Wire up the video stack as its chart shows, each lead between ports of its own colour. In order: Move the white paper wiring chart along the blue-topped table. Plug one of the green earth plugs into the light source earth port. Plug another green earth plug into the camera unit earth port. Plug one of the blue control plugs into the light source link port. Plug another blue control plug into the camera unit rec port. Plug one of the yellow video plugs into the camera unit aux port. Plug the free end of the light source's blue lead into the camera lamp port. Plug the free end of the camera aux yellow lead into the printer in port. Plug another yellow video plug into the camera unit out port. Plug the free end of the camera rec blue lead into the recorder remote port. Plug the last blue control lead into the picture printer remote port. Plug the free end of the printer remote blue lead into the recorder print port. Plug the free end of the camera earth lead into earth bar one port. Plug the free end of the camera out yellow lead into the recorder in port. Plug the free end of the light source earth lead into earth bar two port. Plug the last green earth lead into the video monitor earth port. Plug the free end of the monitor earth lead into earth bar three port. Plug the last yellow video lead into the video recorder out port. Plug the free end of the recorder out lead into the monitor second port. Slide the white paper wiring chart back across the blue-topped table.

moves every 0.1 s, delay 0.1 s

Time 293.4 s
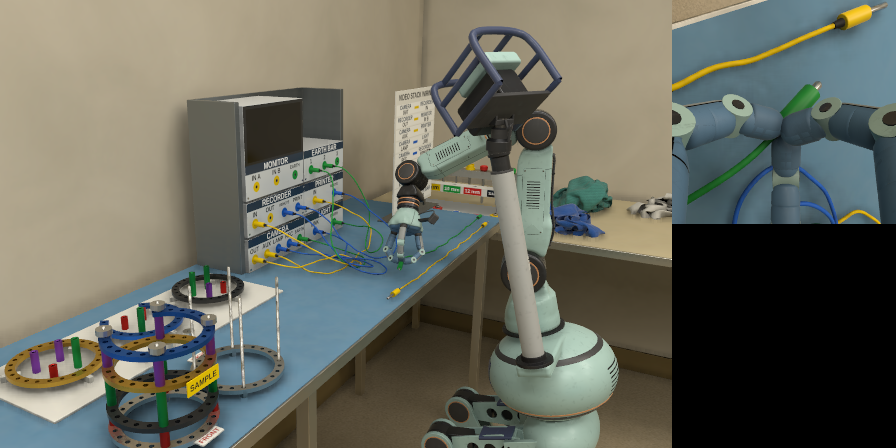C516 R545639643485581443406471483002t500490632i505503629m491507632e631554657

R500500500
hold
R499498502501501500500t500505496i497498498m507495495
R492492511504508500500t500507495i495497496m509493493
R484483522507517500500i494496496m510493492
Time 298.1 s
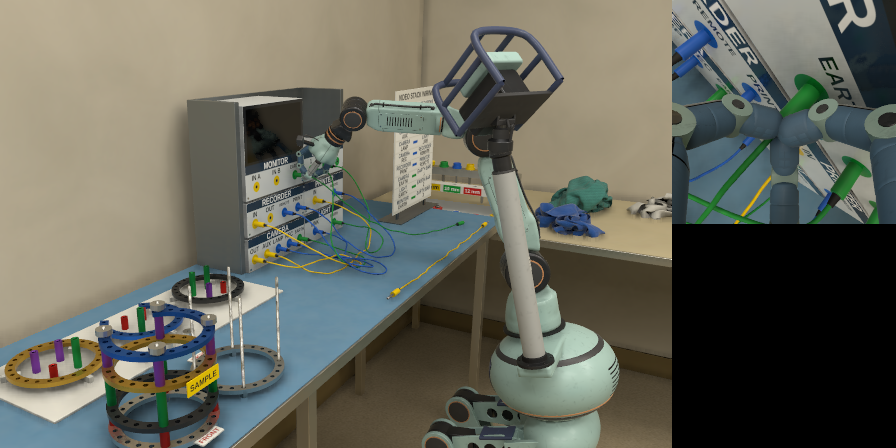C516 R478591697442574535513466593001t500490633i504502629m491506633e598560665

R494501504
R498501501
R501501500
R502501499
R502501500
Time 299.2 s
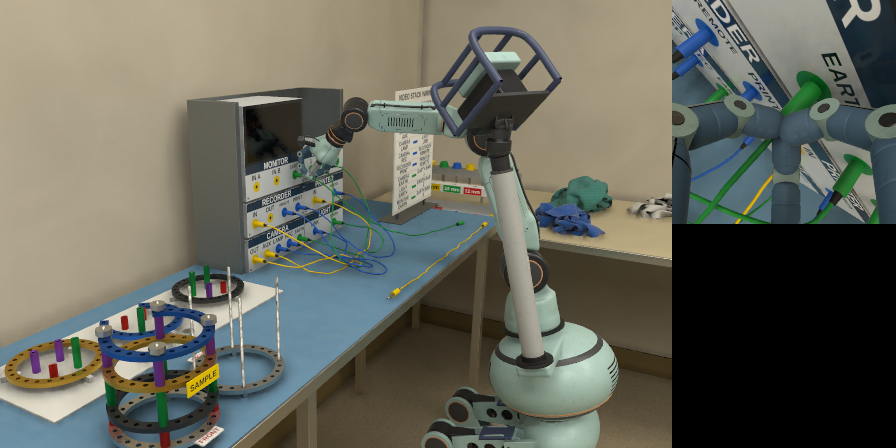C516 R479591697442573535514466593000t500491634i505503630m492506634e600559664

R507487496t500492500i510505502m493502499
R514477492t500491500i510506502m492503499
R525468488500501499500i507504502m493503501
R534468487499503499500t500498500m497501501
R545485501497510499500
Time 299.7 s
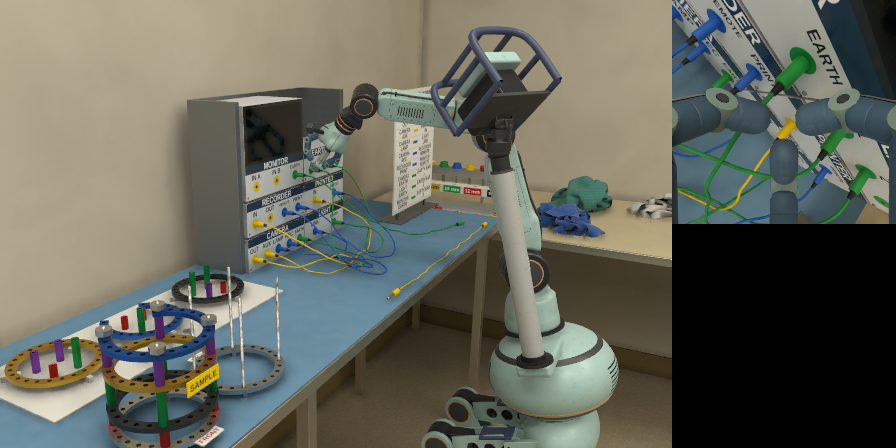C516 R487580693443574536515466593019t500482633i515508632m485509632e605558664

R552507518495517497500
R553521528494521497500
R551527531494523497500
R550530532495525497500
R550531533496527498500
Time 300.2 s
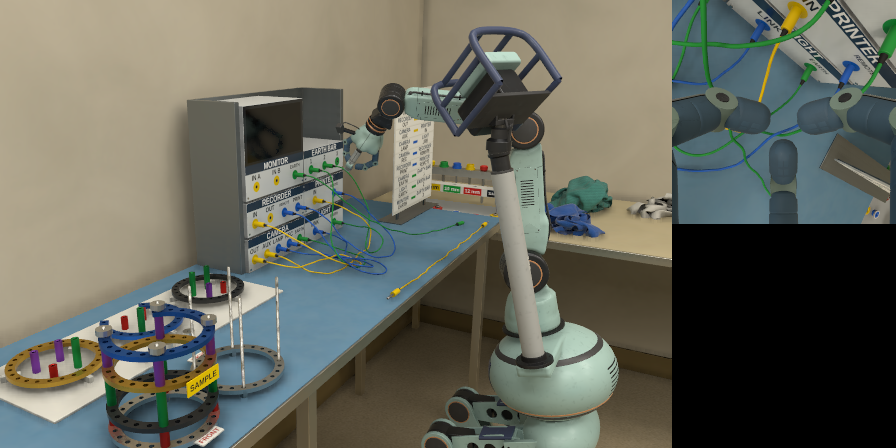C516 R516588705460579545545474585020t500482633i515509632m484509633e623554662

R550530533496528498500
R551530533497529498500
R550530533498529497500
R549530533498529497500
R550530534499531498500
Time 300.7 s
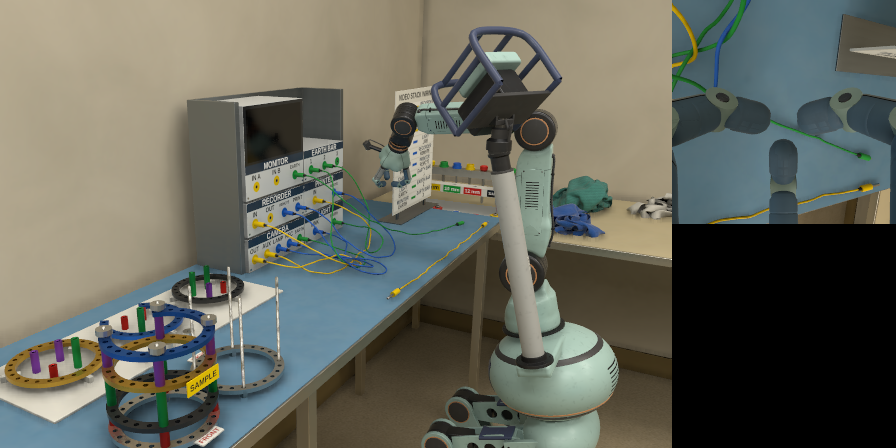C516 R544604723489583554582477553020t500482633i515509632m484509633e631554655

R549529533500532498500
R550530534500533497500
R549531534501532496500
R550531535502532496500
R548529534502529497500
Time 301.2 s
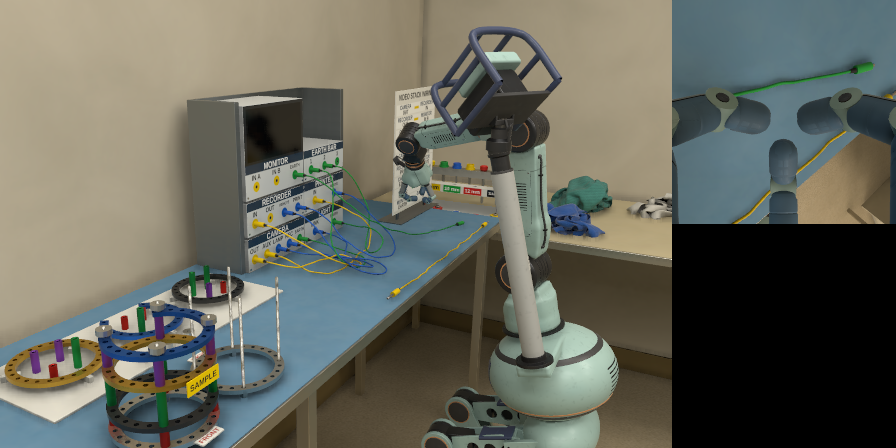C516 R572621742524583550596473498020t500482633i515509632m484509633e622554653

R545528533502524497500
R544528534502519497500
R541527533501513498500
R537524530501507499500
R529520525
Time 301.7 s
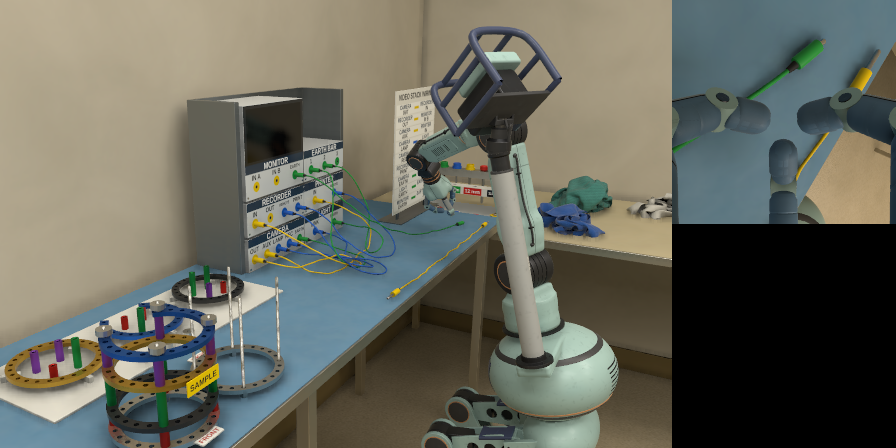C516 R597635759544581539588470463020t500482633i515509632m484509633e610556663

R521515519
R512509511500500500500
hold
hold
hold
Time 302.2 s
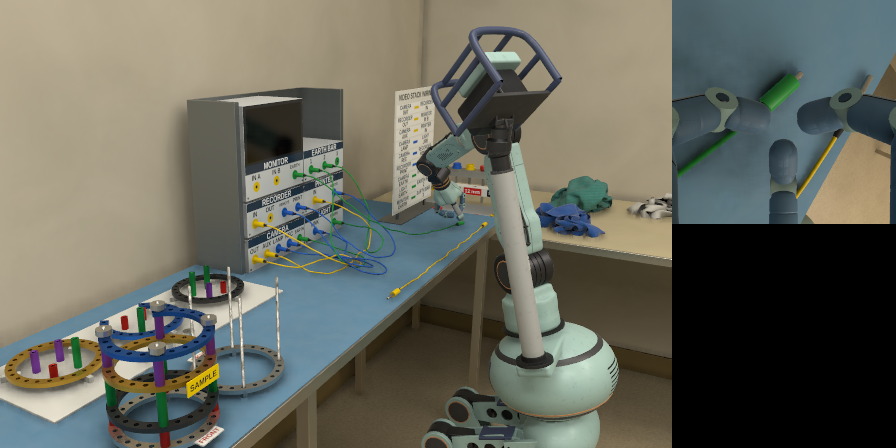C516 R604641766544581539588470462020t500482633i515509632m484509633e608558668

R502505504
R503511506
R503514506
R503513504
R502512502
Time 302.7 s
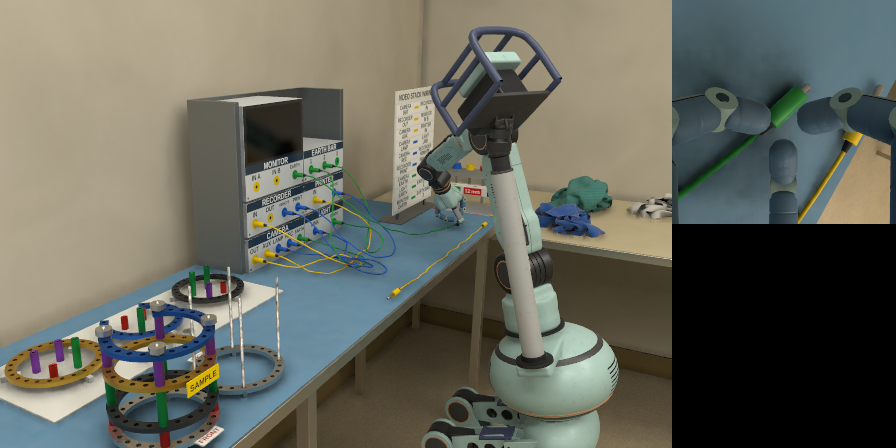C516 R606645768544581539588470462020t500482633i515509632m484509633e607558670

R500510501
R500506500
hold
hold
Rt500505501i496498501m505497500
hold
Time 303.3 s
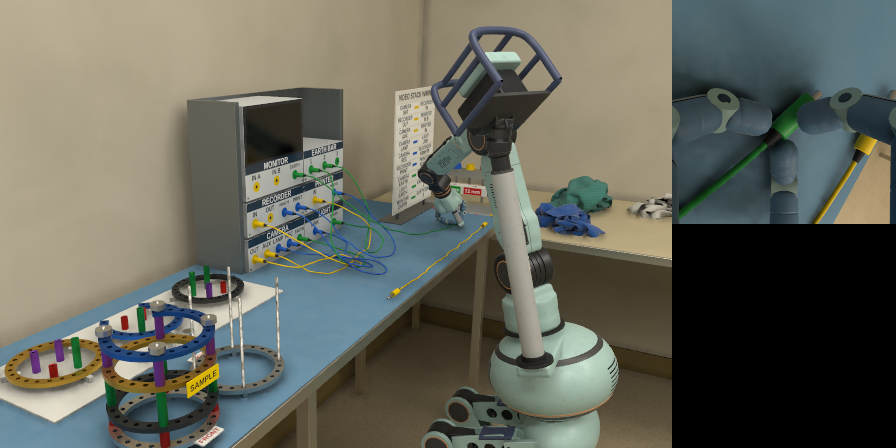C516 R606648769544581539588471462019t500483632i515509632m484509633e606559672

Rt500505500i495497500
Rt500505500i495497500m505497500
Rt500500499i499499499m501499499
Rt500502498i496498498m504498497
Rt500503497i495497497m505497495
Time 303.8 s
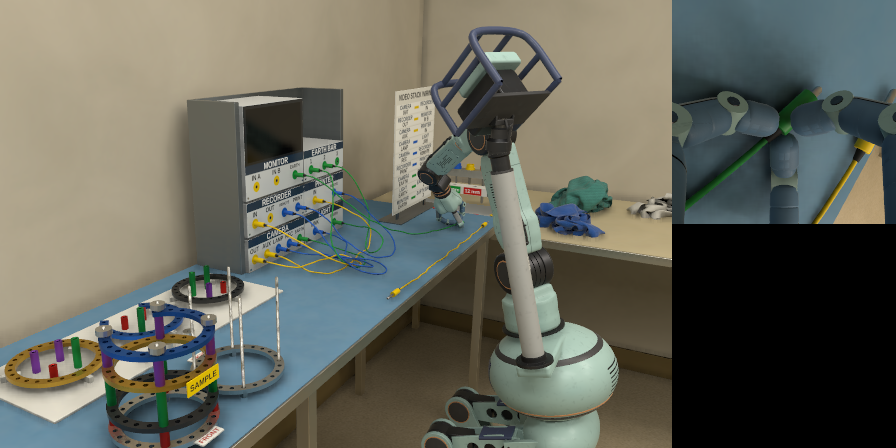C516 R606648769544581539588471462010t500487633i511507633m489507634e606559672

Ri496498498
Ri497498499
R500501500i499499500
R500500500t500503498m503497498
R501499501
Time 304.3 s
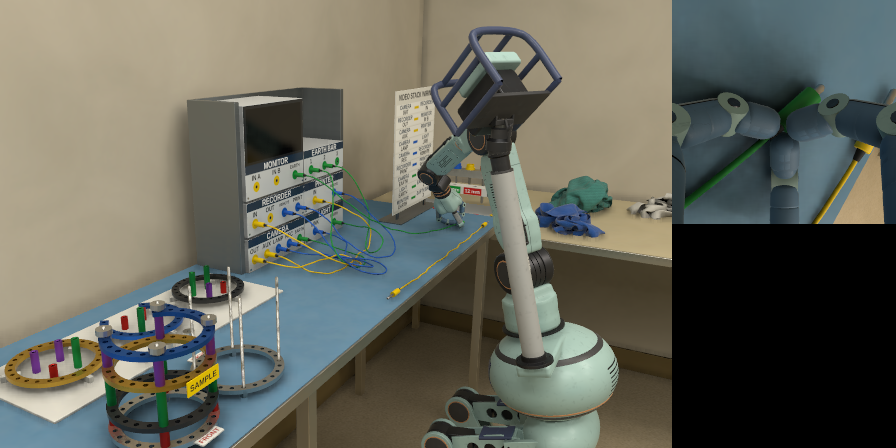C516 R606648769544581539588470462007t500488632i509505630m490506631e606559672

R501498501
R500498500t500504497i498499500
R500495499m504496497
R500491500
R500486500
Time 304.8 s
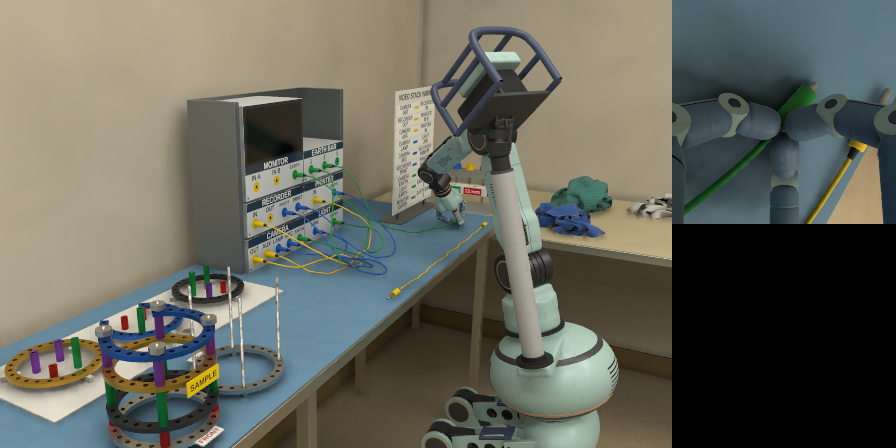C516 R606646769544581539588470462005t500489632i509505631m491506632e606559671

R500479500i496498498m505497497
R500480500
R500491500
R500498501
hold
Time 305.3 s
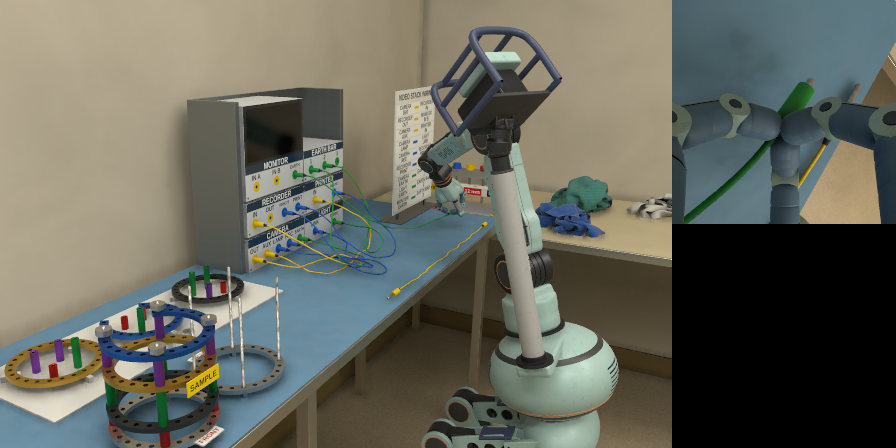C516 R606639769544581539588470462003t500489631i506503630m491506632e608558669

R500500500
hold
R493496496498496500500t500506497i496498497m507495495
R482489488494489499500t500507496i495497496m509494493
R470480479490481498500i495497496
R458473471486472499500t500507496i494497496m510493493
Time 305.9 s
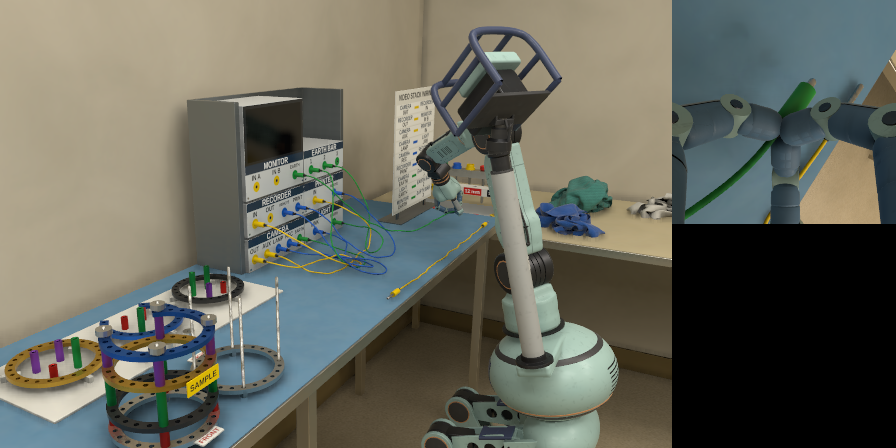C516 R602637766542582539590468470002t500490632i505503629m492506632e608557667

R450469468484466500500t500508495i493496495m511492491
R448467468485463501500t500510494i491495494m512491490
R448467471487462503500t500510493i490494493m513491489
R448466473489461505500
R449467478493461508500t500511492i490494492m514490488
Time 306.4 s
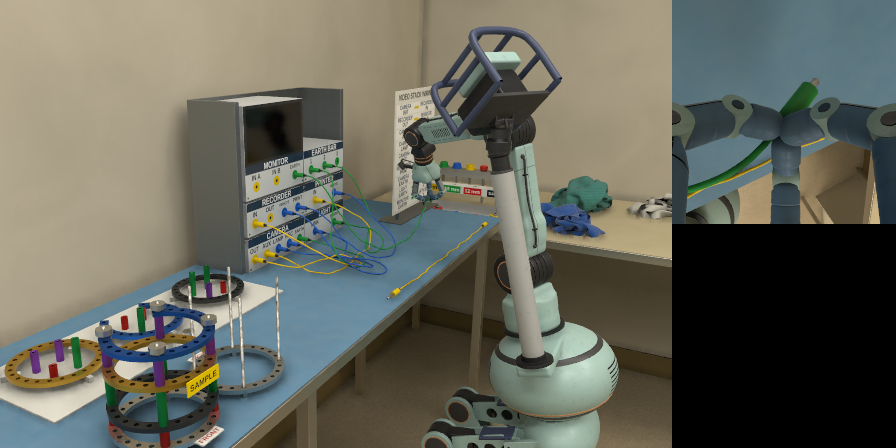C516 R576620750518591536587468537001t500490632i505503630m492506633e615555657

R449467482497462511500
R448466487502463514500
R447466494507465518500
R447467501511469521500
R448467507515474523500
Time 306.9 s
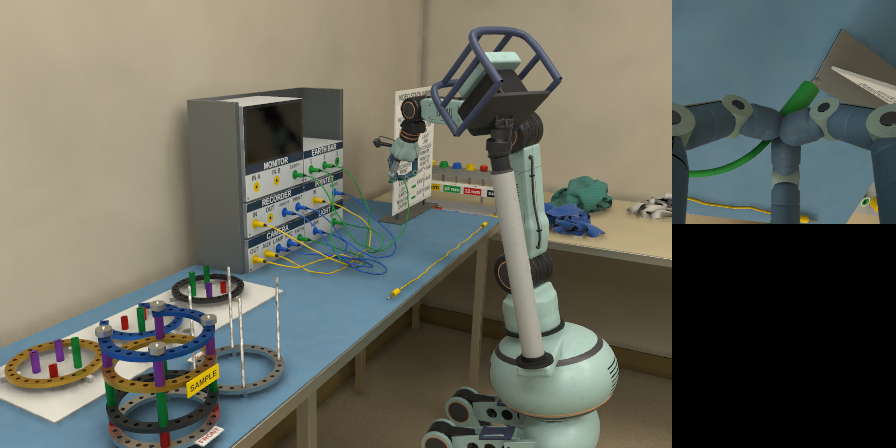C516 R546602741474590534546481587001t500491632i505503630m492506633e618554653

R447472512517479522500
R449482516515485518500
R455495517510491513500
R467506515505496507500
R479509510
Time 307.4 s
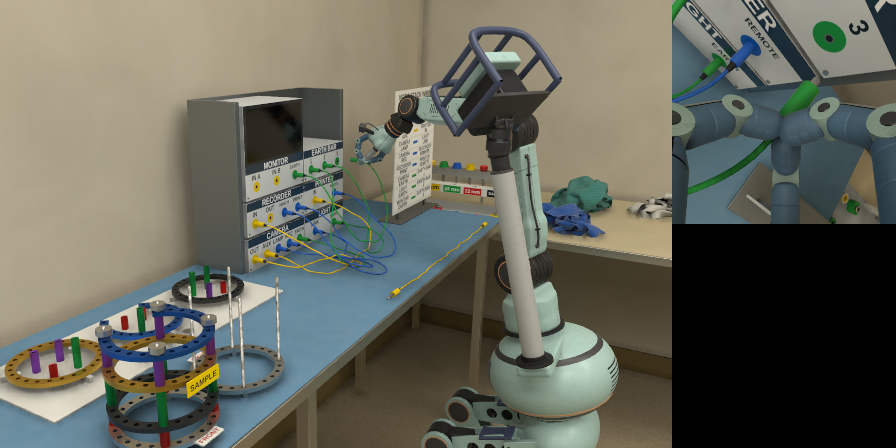C516 R518589746435566538522469592001t500491632i505503630m492506633e615555657

R491505505501500502500t500510494i492495494m512492490
Rt500509494i493496495m511492491
Rt500508495m510493492
R500501500i493496495
hold
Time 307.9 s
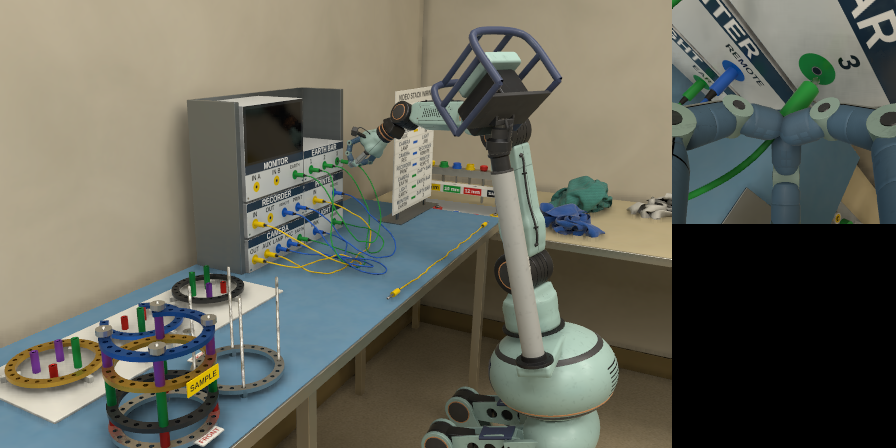C516 R512591749433563538522468592001t500491633i505503630m492506633e612556661

hold
R499497498499499497500
R498495497497498495500
R497497499497498496500
R498499501
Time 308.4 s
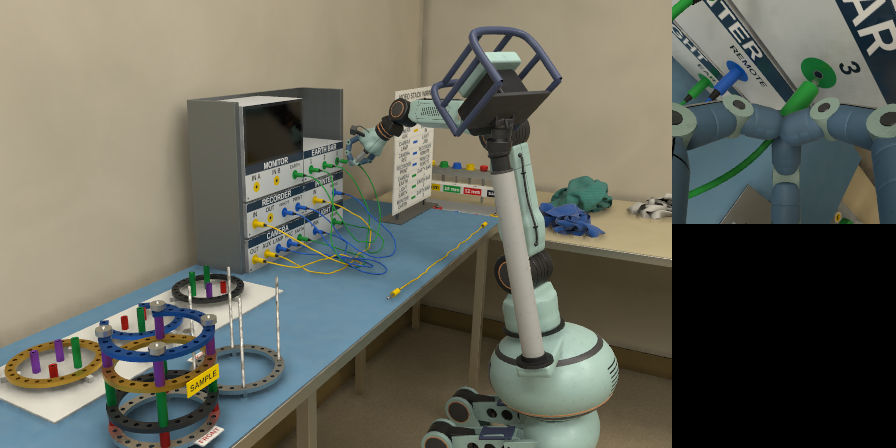C516 R512591748435567536520469593001t500491633i505503630m492506633e611556662

R498502503
R497505505
R497503504
R497499501
Rt500509494i492495494m512491490
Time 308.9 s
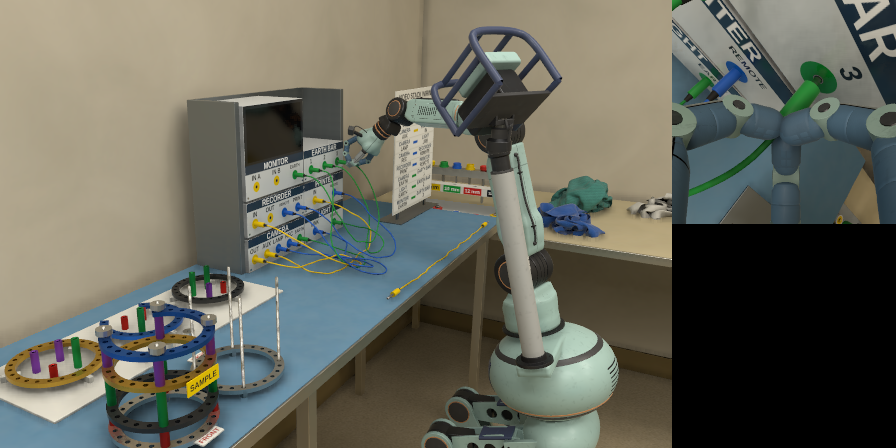C516 R511592750435568535518470593001t500491633i505503630m492506633e609557664

Rt500510493i491494493m513491489
Rt500511492i489494491m515490487
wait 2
R496499502499499499500
R494499504499499498500
R492500505499500498500
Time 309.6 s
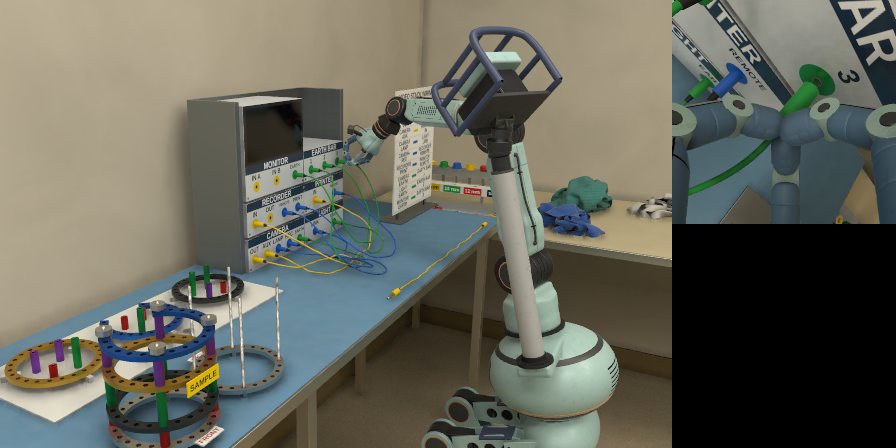C516 R510591750436569534518470594001t500491633i505503630m492506633e609557665

R490500505
R488501507
R487502508
hold
hold
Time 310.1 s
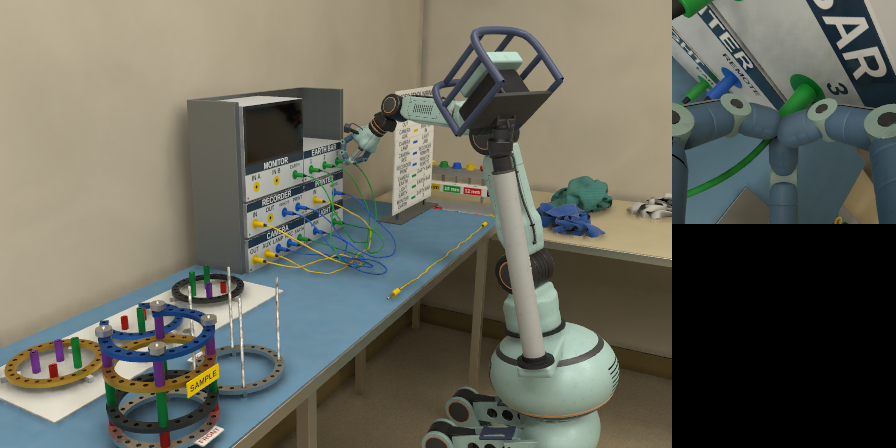C516 R509591751437571533517471594001t500489632i504502629m491505633e606558668

R495502503
R498502501
R501502500
R502501499
R502500499
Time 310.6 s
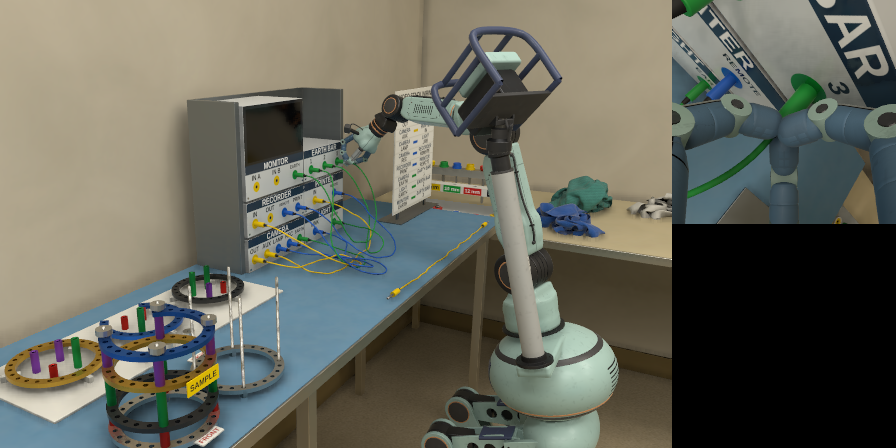C516 R509591751437570533517471594001t500490633i504503630m491505633e607558667

R502500499t500509494i494496495m511493491
Ri493495495m512492490
Rt500510493i491495494m513491489
Ri491494492m514491488
R502499499t500506494i495497495m509494491
R503496498t500498497i504502500m500499496
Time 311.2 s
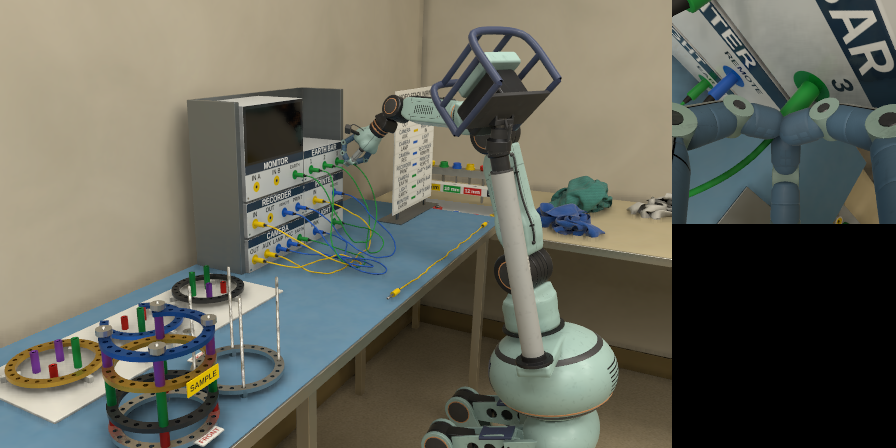C516 R509591750437570533517471594001t500491633i505503630m492506634e607557666

R508488494t500492500i510505502m493502499
R513482487500498499500t500491501i510506503m492503500
R515494469499493496500
R515512452498488493500t500498500
R516522442498485491500
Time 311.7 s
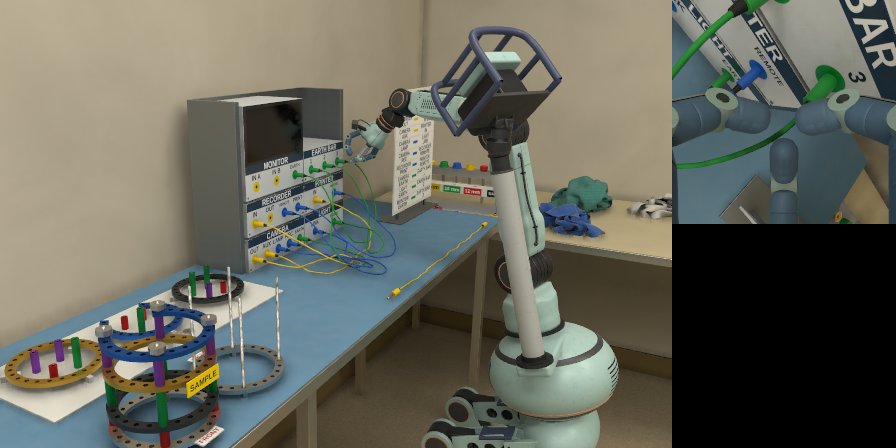C516 R515588740438573528509471595019t500482633i515509632m485509633e611556662

R516525439498483491500
R515527438497481491500
R515528437497479491500
R516528438497479492500
R516528439497478493500
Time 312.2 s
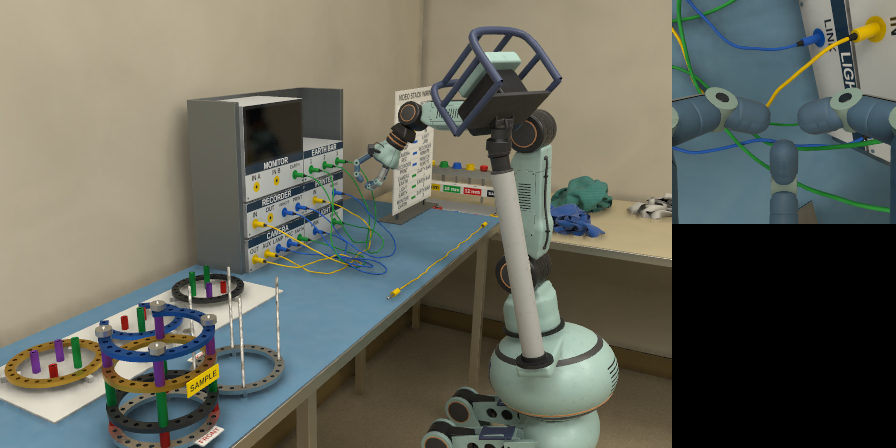C516 R524603706444583506472475593020t500482633i515509633m484509633e626554650

R515528439496476493500
R515528438496474492500
R515528437496473493500
R515528438495473495500
R514528440495473496500
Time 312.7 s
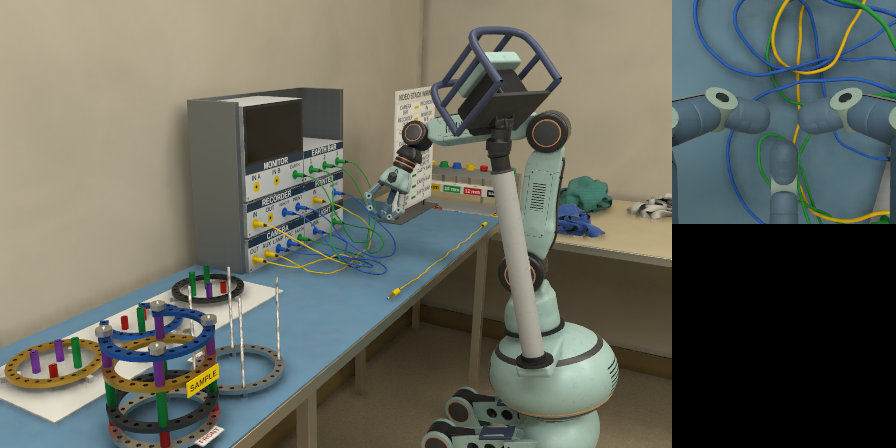C516 R533618672458588479431485571020t500482633i515509633m484509633e637554651

R513527441496472497500
R513527442496472500500
R513527442496473503500
R513526444497475507500
R512525447497477510500
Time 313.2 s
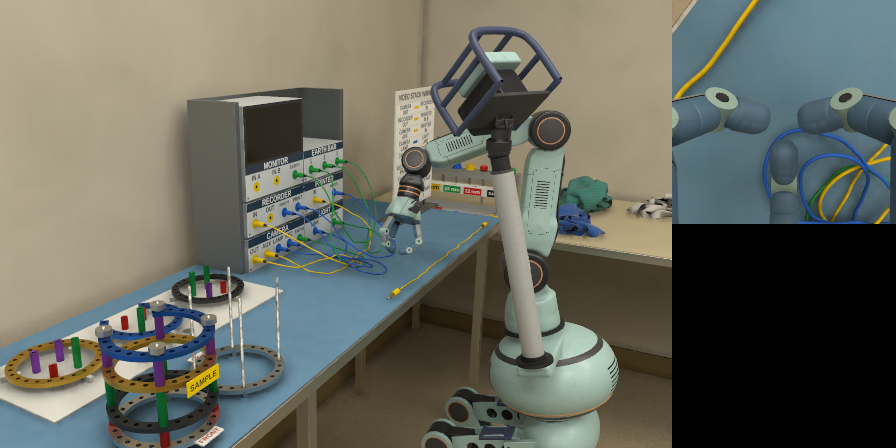C516 R541633639475587457405487529020t500482633i515509633m484509633e639555660

R509520459498482512500
R506514471499489512500
R504507485499495508500
R501502496
hold
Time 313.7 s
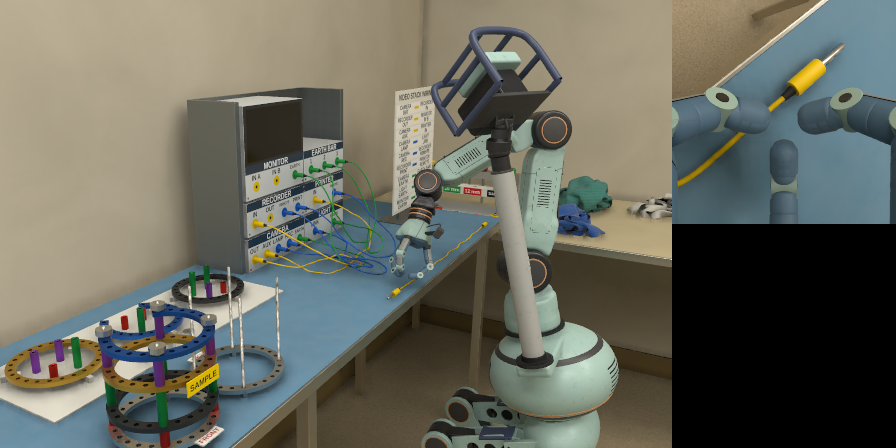C516 R544641623471581449405470508020t500482633i515509633m484509633e641556667

hold
R495505490
R489510482500501500500
R489513482
R493512487500501500500
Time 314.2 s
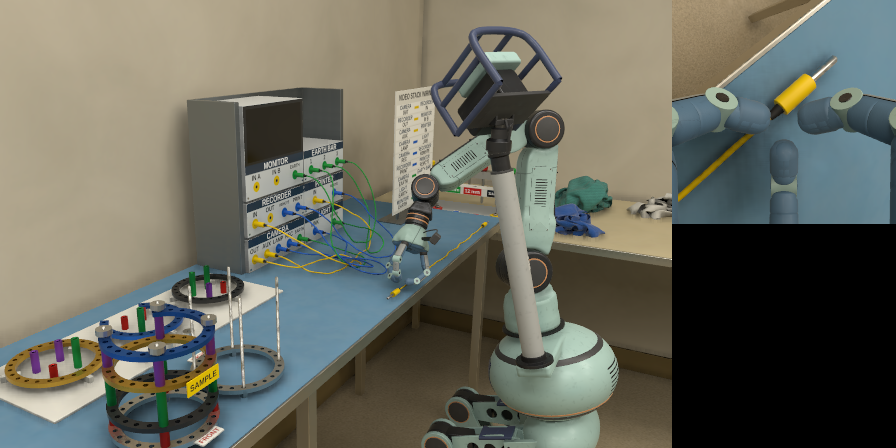C516 R541644618471581449405471508020t500482633i515509633m484509633e637555668

R496511493
R499510498
R500506500
hold
R500503500500500500500
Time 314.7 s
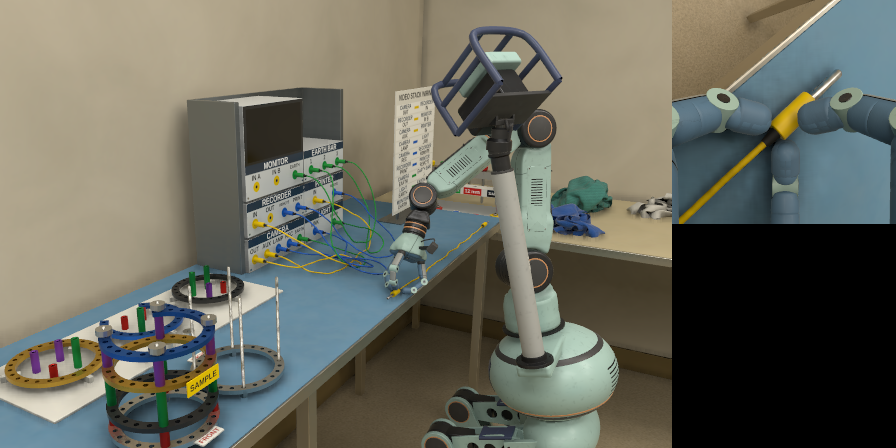C516 R540648615470581450405471509019t500483632i515509633m485510632e631555668

hold
Rt500505501i496497500m503497501
hold
Rt500505500i496497500m504496500
Rt500505500i499500500m505496500
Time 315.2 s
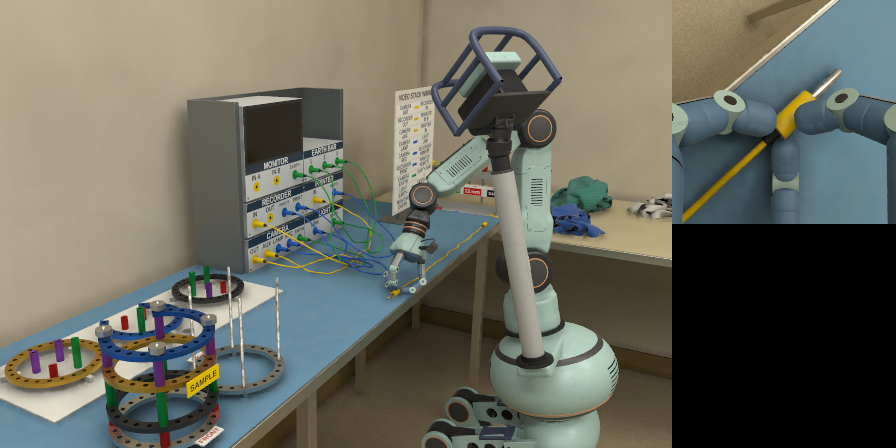C516 R540648615470581450405471509014t500487633i514508633m487508633e631555668

Rt500501498i497499498m502498498
Rt500503497i494497496m504496496
hold
R500501499i496497499
R500500499i499499501
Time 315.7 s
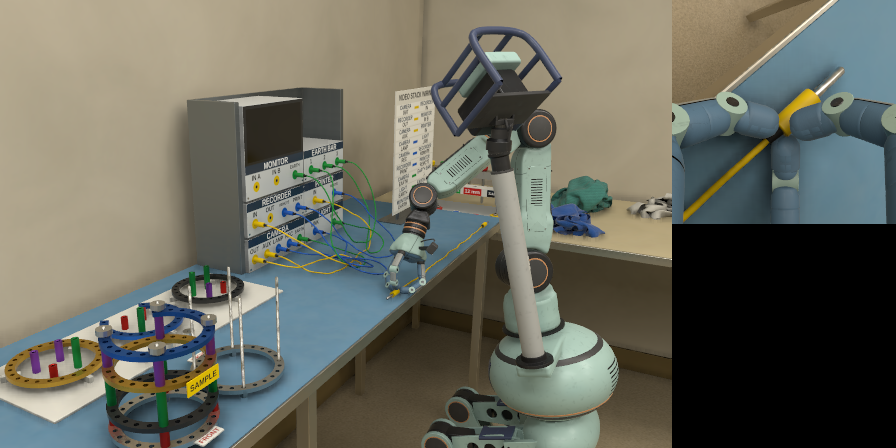C516 R540648615470581450405470509009t500488632i510506630m489508633e631555668

hold
R500499500m504498497
R500498500
R500497500t500503499i499499500m504498498
R500494500i498498499
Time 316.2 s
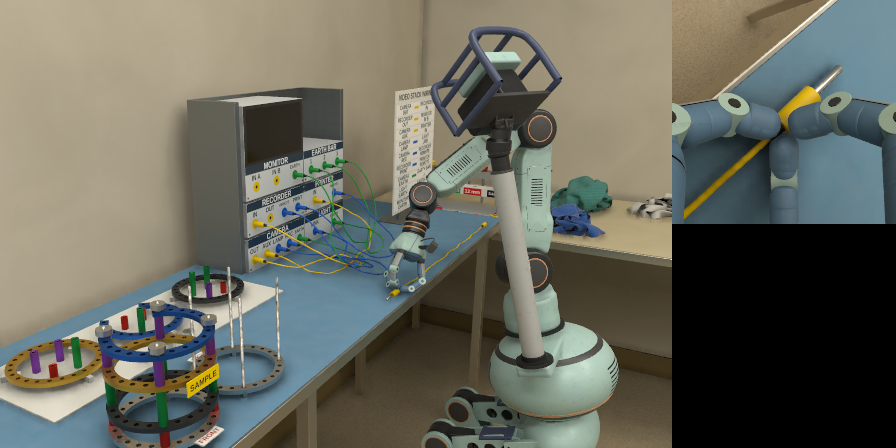C516 R540647615470581450405471509008t500489631i511506631m490506631e631555668

R500489500t500503498i497498499m504497498
R500482500t500504498
R500478500m504497497
R500485500
Rm504496497
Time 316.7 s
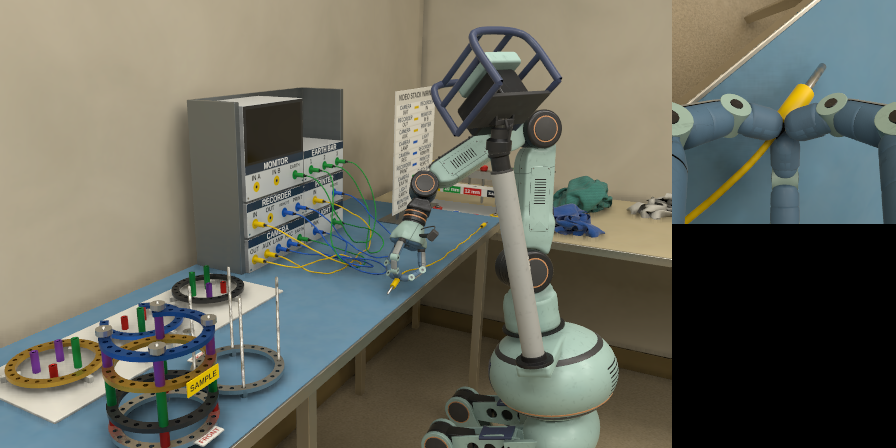C516 R540639615470581450405471509005t500490632i509504631m491506632e635555669

Ri496499498m505496497
hold
hold
hold
R491493509502507500500t500505497i498498499m506495495
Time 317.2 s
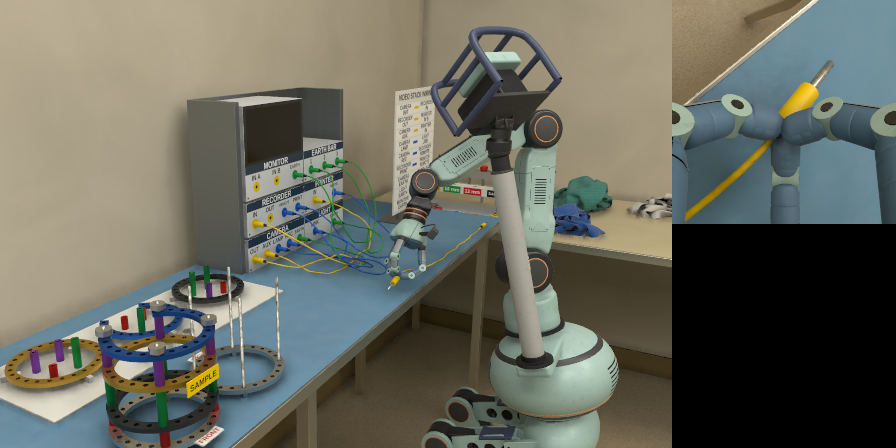C516 R540639615470581450405471509003t500490632i506504629m491506632e636556670

R482486519504515501500t500507496i495497497m509494493
R473479528506523502500
R466475534506530503500t500508495i493496496m511492492
R461473537504534504500t500509494i492495494m512491490
R458473538503536505500t500511493i491494493m514490489
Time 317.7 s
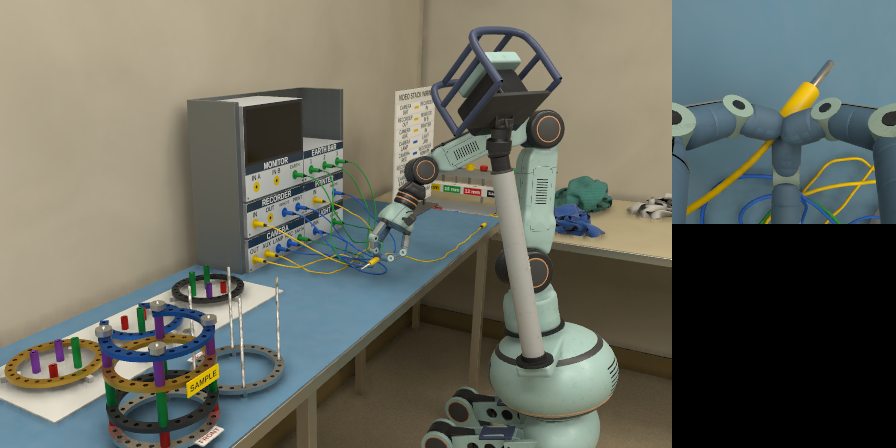C516 R526629629452583472416466543001t500491632i505503629m492506633e637556670

R456475537501536506500m514490488
R454477535499536507500t500511492i490494492
R451480532498536508500
R449483529497536508500
R448487526497535509500
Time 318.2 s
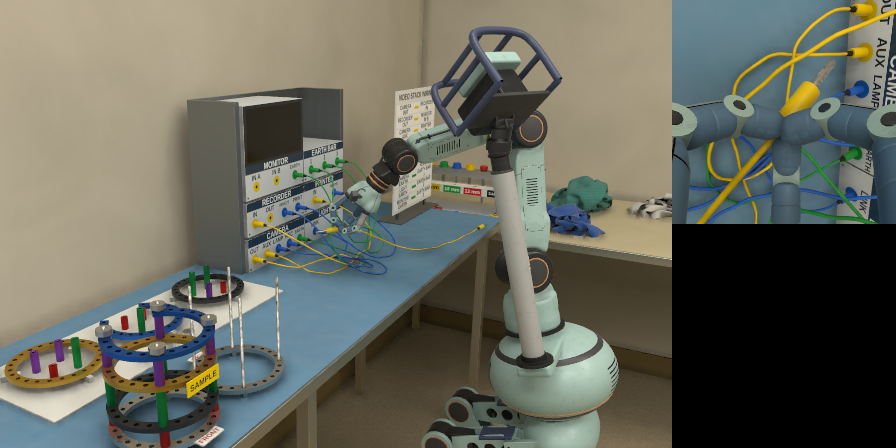C516 R501616649437577508465462586001t500491633i505503630m492507633e625555668

R448491524497533510500
R452498522498526510500
R457505521499519508500
R467510517499510505500
R477512512500504503500
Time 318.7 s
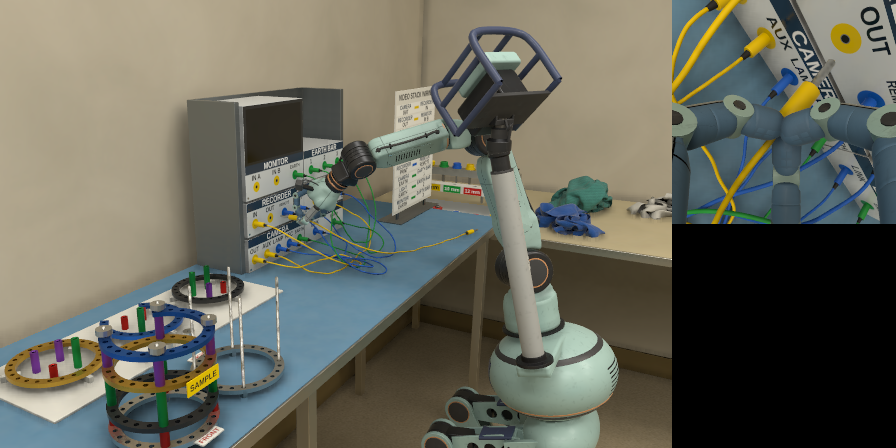C516 R475614662437569535515466593001t500491633i505503630m492507633e600559661

R488508507
Rt500508494i494496495m510492491
hold
hold
R499499500
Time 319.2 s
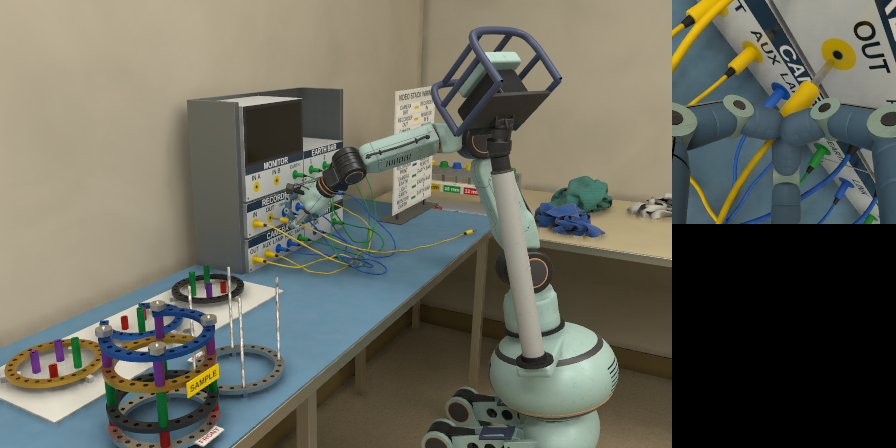C516 R471617665436568537517466593001t500491633i505503630m492506633e594561660

R498497499499501499500
R497498500
R497500502500501499500
R497502504
R497504505
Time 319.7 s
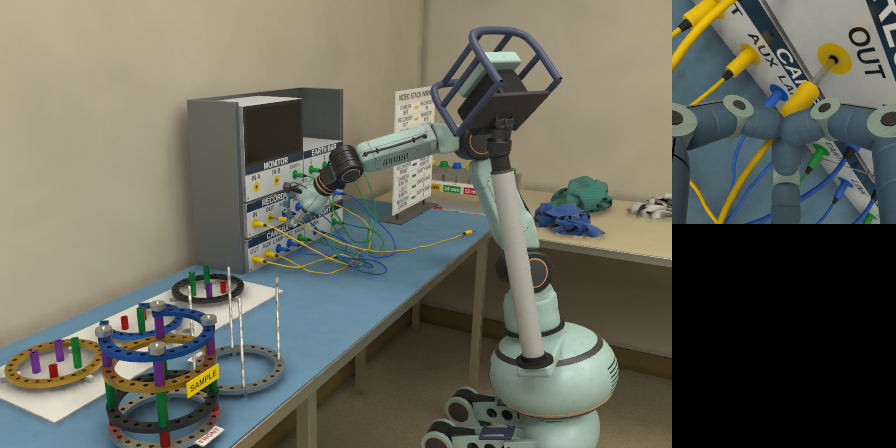C516 R469616665438569537518466593001t500491633i505503630m492506633e593562660

R495502504
R494499503
hold
hold
R500500500
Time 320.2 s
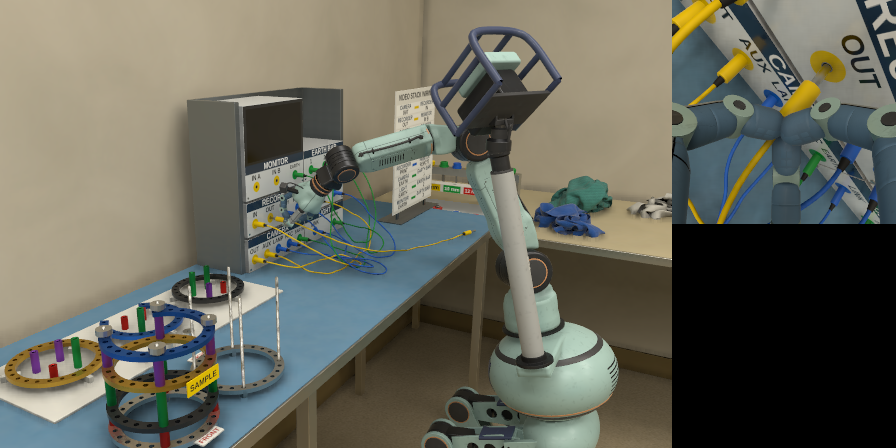C516 R467616667438569537518466592001t500491633i505503630m492506633e591562660

hold
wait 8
R497500501
R494500503
R493501504
R492500505500501501500t500510493i493495494m512492490
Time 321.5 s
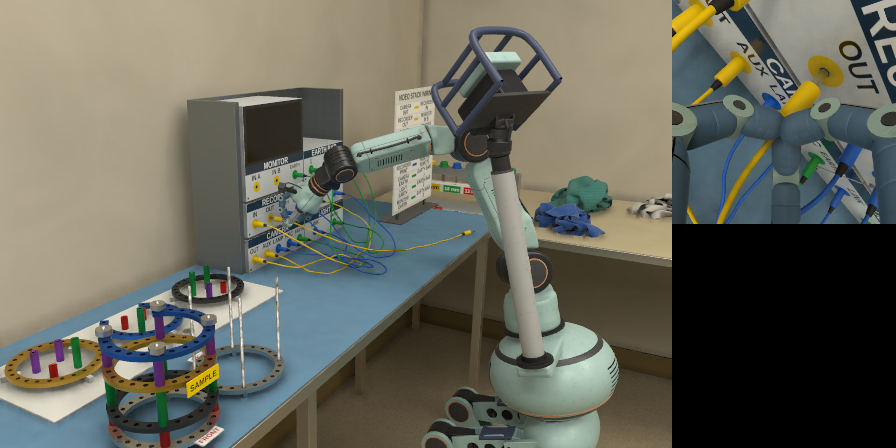C516 R466617668438569537518466592001t500491633i505503630m492506633e590563659

R492500505i491495493m513491489
R491501505t500512492i490494492m514490487
R490501506
R490501507
R490501507
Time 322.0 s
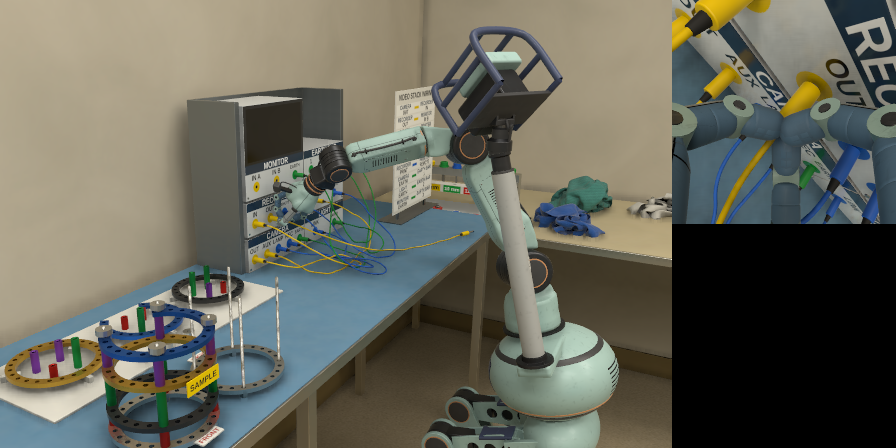C516 R462616669438569537519467592001t500491633i505503629m492506633e587564659

R490501507
R490501507
hold
R495502504
R498502502
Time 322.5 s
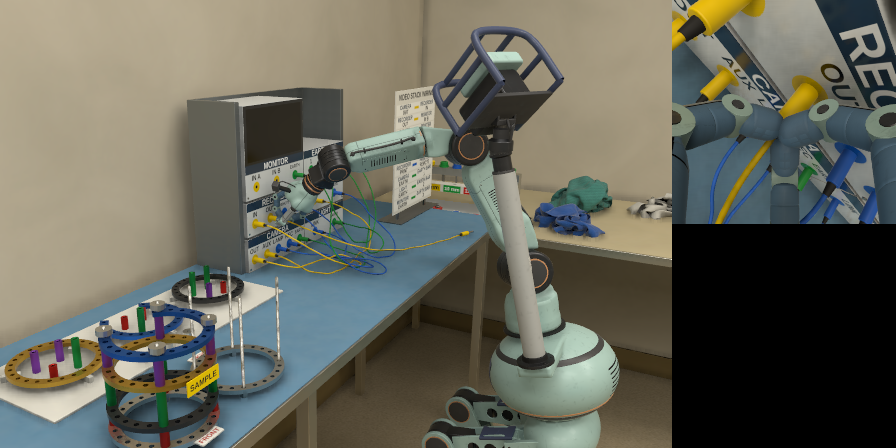C516 R462616670438569537519467592001t500491632i504503629m491506633e586565659

R501502501
R503502500
hold
hold
R502500500t500511492m514490487
R504498499t500507494i495496495m510493491
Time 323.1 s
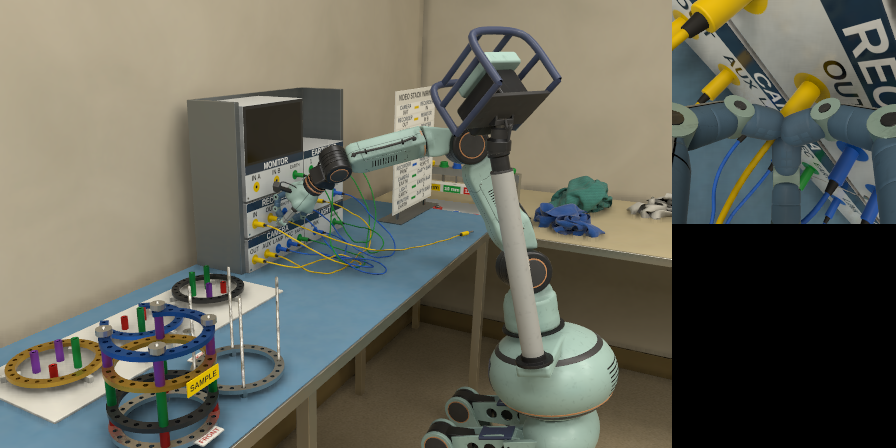C516 R462616669437568538519467592001t500492633i505504630m492507633e587564659

R509489496t500498498i504501500m500498496
R516479491t500491500i510505502m493502499
R530476483500500500500m492503501
R543482475501500498500i507504503m493504502
R552487475503498497500
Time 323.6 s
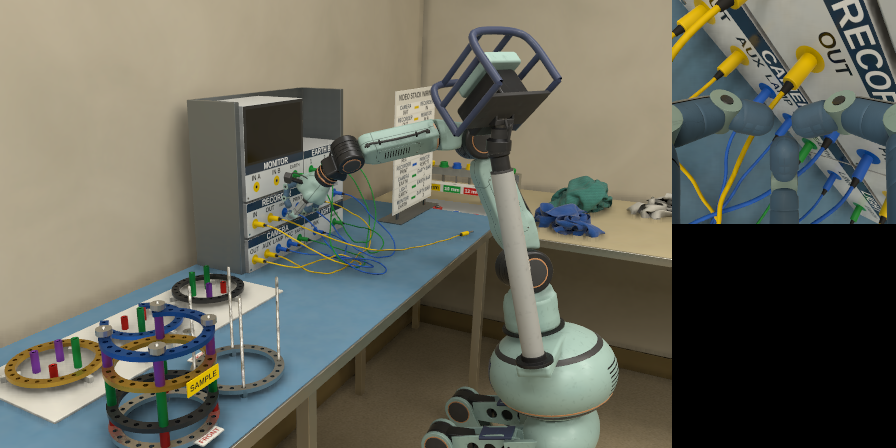C516 R473609664438569538519466592016t500484633i513508632m486508632e594561660

R557491480506495495500
R555498497512488488500
R551505513518481481500
R546509523520479477500
R542510528521478475500
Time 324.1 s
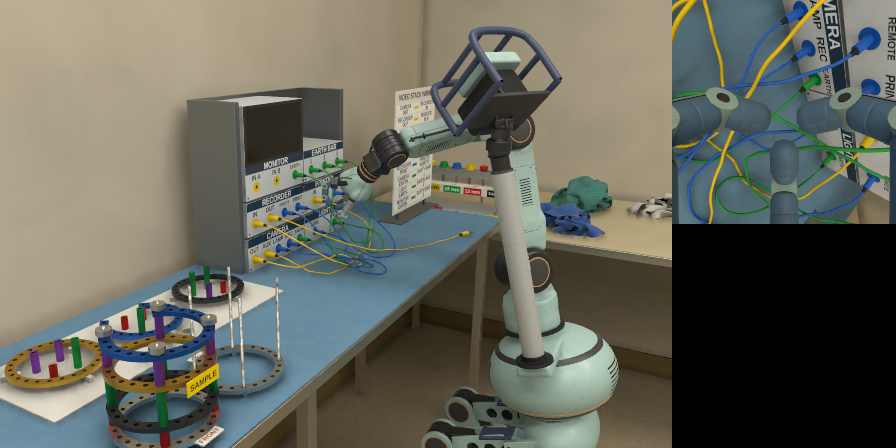C516 R502607662444572541490445583020t500483633i515509633m484509633e616556666

R540511530520478475500
R541512531519477474500
R541511530517477473500
R541512531516477472500
R542512531515478471500
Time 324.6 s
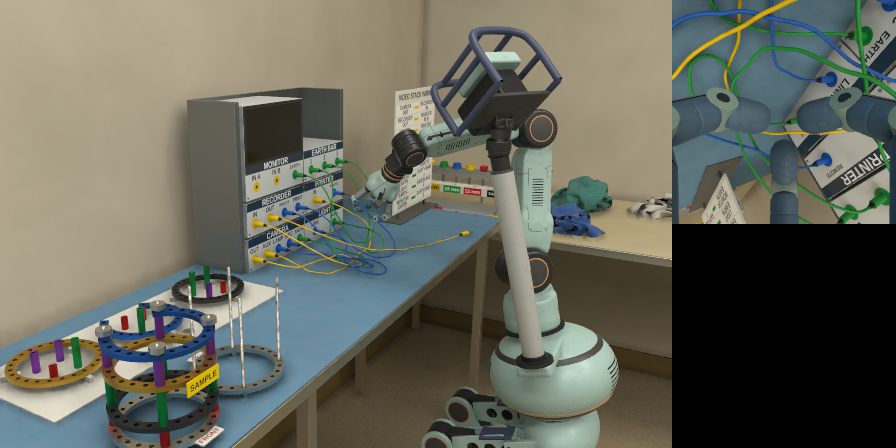C516 R525613678461579547432440543020t500483633i515509633m484509633e632555669

R543512532514478470500
R543512533511479469500
R543512533508480467500
R543512532506481466500
R543513533503481466500
